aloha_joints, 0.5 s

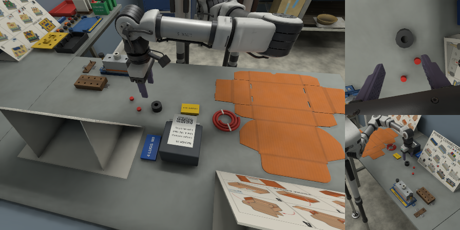R joints -32 99 78 120 76 95 2, 593 -199 109, 0 -1 -100, 100 -3 0, 62. Torso joints 562. Base. Camera 996 -6 524, -57 -16 -81, -18 98 -7
[-0.564, 1.735, 1.359, 2.101, 1.318, 1.656, 0.036, 0.56, 0.562, 0.000, 0.000, 0.000]

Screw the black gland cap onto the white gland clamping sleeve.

[-0.583, 1.693, 1.439, 2.119, 1.400, 1.614, 0.054, 0.56, 0.562, 0.000, 0.000, 0.000]
